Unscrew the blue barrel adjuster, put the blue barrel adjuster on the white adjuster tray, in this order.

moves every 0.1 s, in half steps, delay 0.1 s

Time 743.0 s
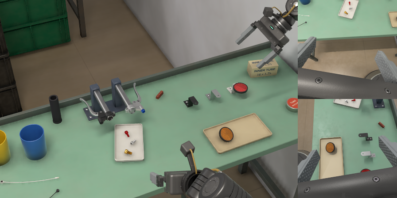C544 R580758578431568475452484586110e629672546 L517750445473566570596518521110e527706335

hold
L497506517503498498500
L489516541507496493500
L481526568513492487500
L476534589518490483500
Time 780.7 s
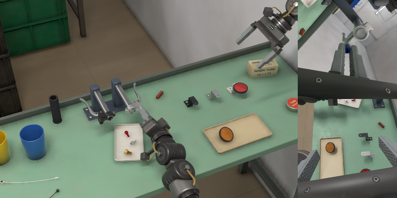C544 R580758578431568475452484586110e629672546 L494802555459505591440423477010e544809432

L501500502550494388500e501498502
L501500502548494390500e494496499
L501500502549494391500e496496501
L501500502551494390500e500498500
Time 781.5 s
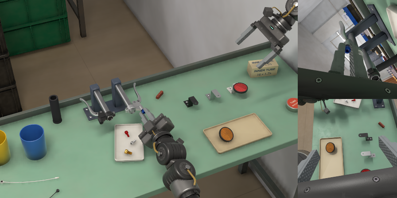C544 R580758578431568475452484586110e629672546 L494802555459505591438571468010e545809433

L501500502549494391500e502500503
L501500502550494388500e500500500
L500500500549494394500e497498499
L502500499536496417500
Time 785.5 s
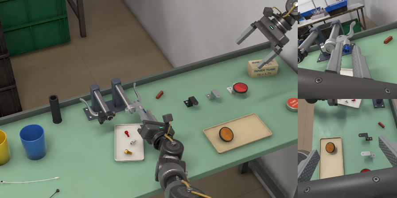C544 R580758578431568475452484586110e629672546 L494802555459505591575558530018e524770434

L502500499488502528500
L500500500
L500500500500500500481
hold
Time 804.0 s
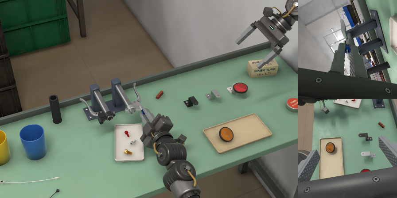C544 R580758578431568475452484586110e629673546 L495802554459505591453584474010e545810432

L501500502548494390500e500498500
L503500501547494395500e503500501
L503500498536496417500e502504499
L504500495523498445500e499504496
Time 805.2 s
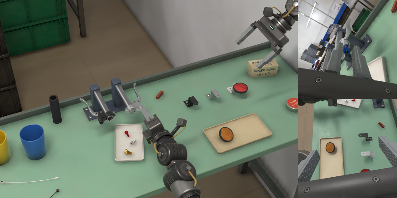C544 R580758578431568475452484586110e628672546 L495802554459505591526596507018e544810432

L499500498450506607500
L497500499450506612500
L500500500451506609500e452448489
L500500500449506610500
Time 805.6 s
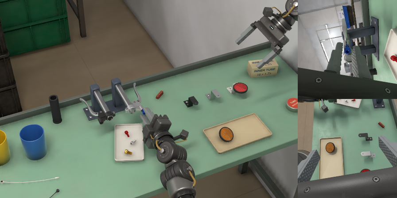C544 R580758578431568475452484586110e628672546 L495802554459505591456586476018e535803428

L499500498449506610500
L500500500451506609500
L499500498451506609500e472438505
L500498500449506610500
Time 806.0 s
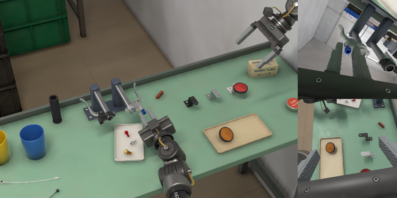C544 R580758578431568475452484586110e629673546 L495802554459505591411520459018e527792428

L500500500449506610500
L501500502451506609500e488432518
L500500500450506607500
L499498498451506609500
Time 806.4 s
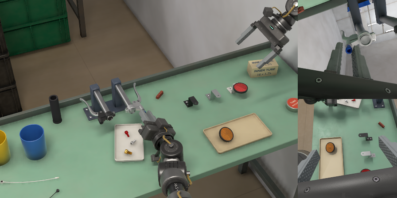C544 R580758578431568475452484586110e628672546 L495802554459505591425441469018e523779430

L500500500451506609500e502462513
L500500500449506610500e502482506
L500500500449506610500e501492504
L502500499451506609500e501494504
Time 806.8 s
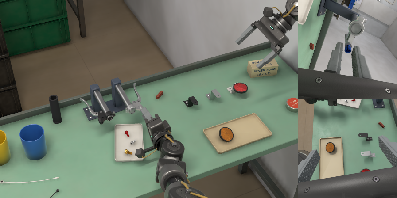C544 R580758578431568475452484586110e628672546 L495802554459505591498400505018e523770433

L500500500449506610500e500500500
L500500500450506612500e501504497
L500500500451506609500e500506500
L502500499449506610500e500498500
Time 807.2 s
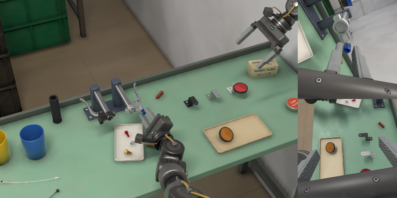C544 R580758578431568475452484586110e629672546 L495802554459505591559426531018e523770433

L502500499449506610500e500496500
L500498500450508612500e500498500
L500500500450508612500e500502500
L500498500450506612500e500504500
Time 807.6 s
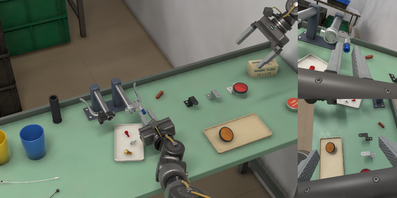C544 R581758578431568475452484586110e628672546 L495802554459505591591500541018e523770433

L500500500451506609500e501502497
L500500500454506602500e501496502
L499500498469504568500
L502498499487502531500
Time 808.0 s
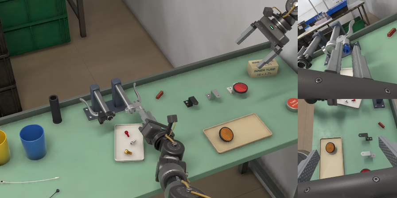C544 R580758578431568475452484586110e629672546 L495802554459505591566570526018e523770433

L502500499
L500500500500500500481
hold
L500500500
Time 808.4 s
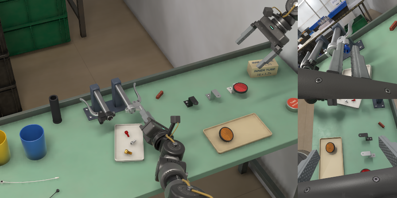C544 R580758578431568475452484586110e628672546 L495802554459505591561575524011e523769434

hold
hold
hold
L503502501519498458500
L503502501536496415500
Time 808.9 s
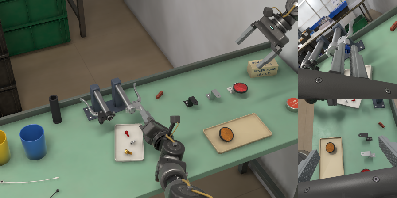C544 R580758578431568475452484586110e628672546 L495802554459504591567569527010e523770433

L503502501548496392500
L503502501550496388500
L503502501551494387500
L503502501550494388500
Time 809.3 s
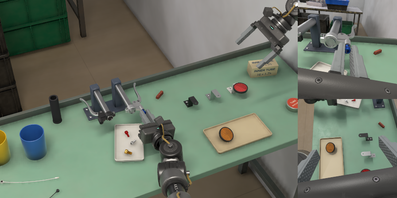C544 R580758577431568475452484586110e628672546 L495802554459505591591504541010e523780430

L503502501550494388500
L503502501550494388500
L503502501551494387500
L503502501550494388500
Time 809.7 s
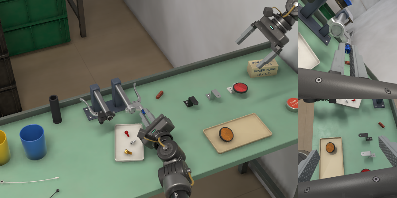C544 R580758578431568475452484586110e628672546 L495802554459505591562429532010e528793428

L503500501550494388500
L503500501550494388500
L503500501549494387500
L503500501550494388500
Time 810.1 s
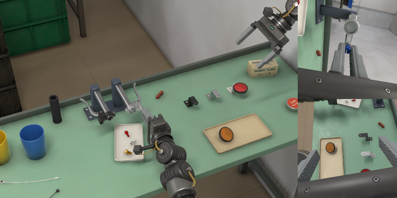C544 R580758578431568475452484586110e629672546 L495802554459504591493400502010e536804429

L503500501550494388500
L503500501550494388500e532518515
L503500501549496387500e509504506
L503500501550496388500e501500502
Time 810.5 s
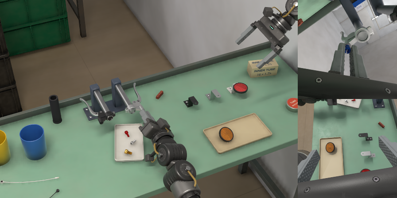C544 R580758578431568475452484586110e628672546 L495802554459505591428438470010e545810432

L503500501551494387500e501500502
L501500502550494388500e498498501
L501500502550494388500e497498499
L501500502550496388500e501500502
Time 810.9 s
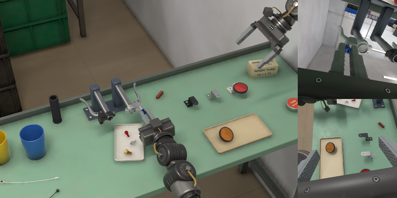C544 R580758578431568475452484586110e628672546 L495802554459505591410516459010e545810432

L501500502550494388500e501500502
L501500502550494388500e500498500
L501500502549494391500e500498500
L501500502549494391500e501500502
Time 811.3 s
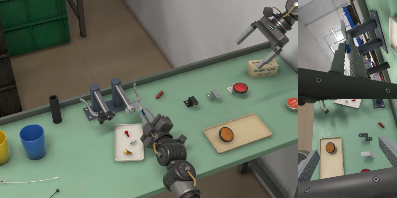C544 R580758578431568475452484586110e629672546 L495802554459505591453584474010e545810432

L501500502550494388500e501500502
L501500502548494392500e497498499
L502500499536496417500e498500497
L502500496523496445500e497502495
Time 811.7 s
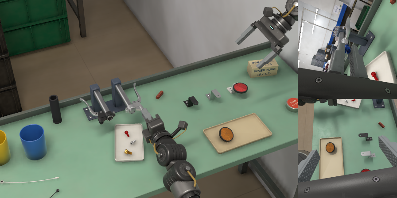C544 R580758578431568475452484586110e628672546 L495802554459504591523597506010e545810432

L504502495511498473500
hold
hold
L503502498492502513510
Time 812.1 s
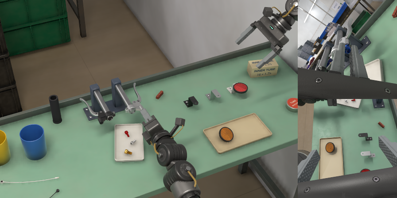C544 R580758578431568475452484586110e629672546 L495802554459504591539591514010e545810432

L503500501483502531508
L503500501469504565500
L502500499457506593500
L497500499450506607500e445456480
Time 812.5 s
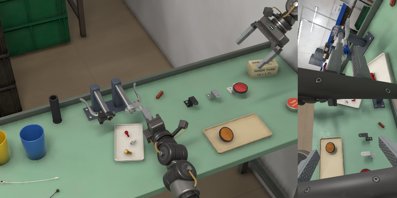C544 R581758578431568475452484586110e629672546 L495802554459505591502600495018e540807430

L497500499449506610500
L497500499449506610500
L500500500451506609500
L500498500451506609500e461440495
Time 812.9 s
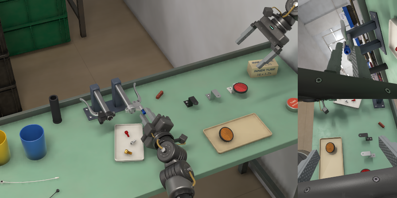C544 R580758578431568475452484586110e629672546 L495802554459505591434567466018e531798428

L499500498449506610500
L499500498451506609500
L502500499451508609500e477436509
L500498500451508609500
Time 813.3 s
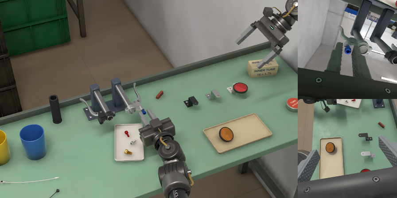C544 R580758578431568475452484586110e629673546 L495802554459505591409499459018e525789428

L500498500451506609500
L500502500451504609500e495432525
L500500500451504609500
L499498498449506610500e500454517
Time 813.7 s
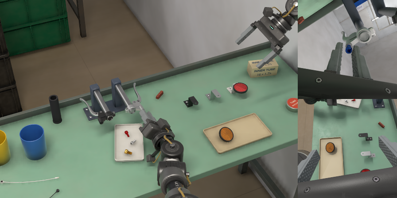C544 R580758578431568475452484586110e628672546 L495802554459505591438426476018e523776431

L500500500449506610500e501486504
L500502500451506609500e501504497
L500500500449506610500e499502503
L500500500449506610500e500496500
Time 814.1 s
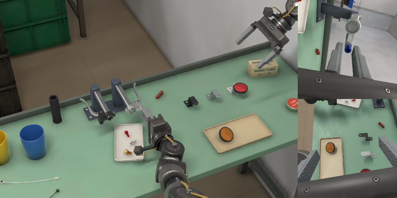C544 R580758578431568475452484586110e628673546 L495802554459505591508401509018e523770433

L502498499451506609500e499496503
L502500499451506609500e500502500
L500500500450506612500e501506497
L500500500450506612500e501506497
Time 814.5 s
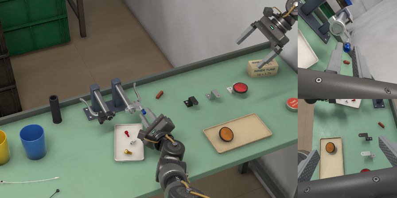C544 R580758578431568475452484586110e628672546 L495802554459505591572441536018e523770433

L500500500449506610500e500498500
L500498500449506610500e500496500
L500498500449508610500e499498498
L500500500450508612500e501498502
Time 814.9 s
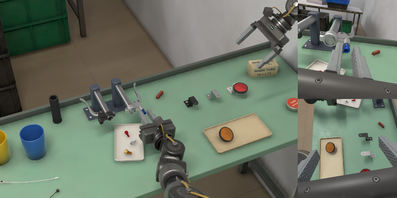C544 R580758578431568475452484586110e628673546 L495802554459505591590520539018e523770433

L499500498455506604500e501502497
L500500500470504569500
hold
hold
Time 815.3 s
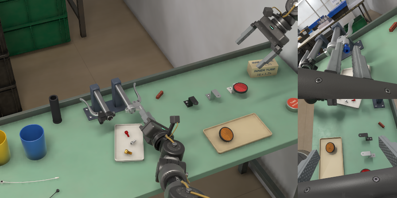C544 R580758578431568475452484586110e628673546 L495802554459505591562575524018e523770433

L502498499500500500481
hold
hold
hold
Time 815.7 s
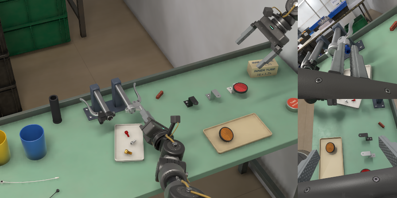C544 R580758578431568475452484586110e628673546 L495802554459505591561575524011e523769433

hold
hold
L502502499519498458500
L502502499537496416500
L502502499549496391500
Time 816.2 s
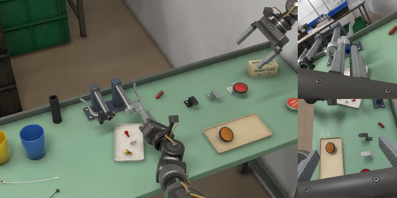C544 R580758578431568475452484586110e628673546 L495802554459505591578553533010e523774432

L503502501550496388500
L503502501549494387500
L503502501550494388500
L503502501551494387500
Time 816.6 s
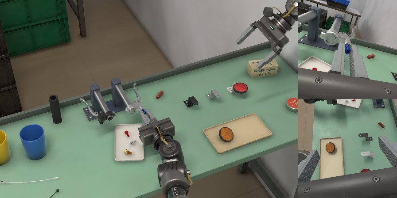C544 R580758577431568475452484586110e628673546 L495802554459505591590484541010e524784429

L503502501550494388500
L503502501549494387500
L504502502550494388500
L504502502550494388500
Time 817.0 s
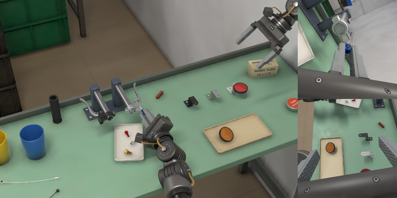C544 R580758578431568475452484586110e628673546 L495802554459505591547416526010e529796427

L504502502550494388500
L504502502550494388500
L504500502550494388500
L504500502550494388500e547528519
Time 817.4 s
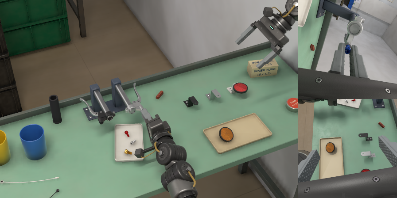C544 R580758578431568475452484586110e628673546 L495802554459504591474404493010e539806429

L504500502549494387500e532516515
L504500502550496388500e515506507
L504500502551496387500e501500502
L504500502551496387500e494496499
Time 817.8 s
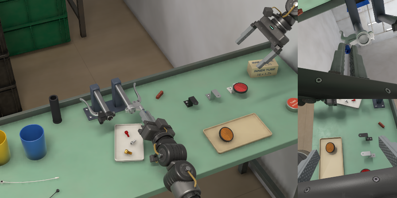C544 R580758578431568475452484586110e628672546 L495802554459505591418455465010e545811432

L503498501550496388500e498498501
L501498502548494390500e501500502
L501498502550494388500e500500500
L501498502550494388500e497498499
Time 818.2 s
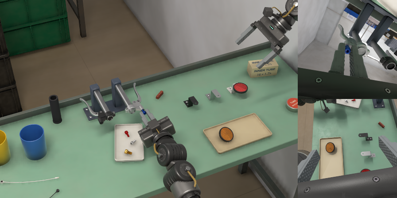C544 R580758578431568475452484586110e628672546 L495802554459506591416536460010e545811432

L501500502551494390500e501500502
L501500502551494390500e501500502
L500500500550494388500e500498500
L500500500550494388500e496496498
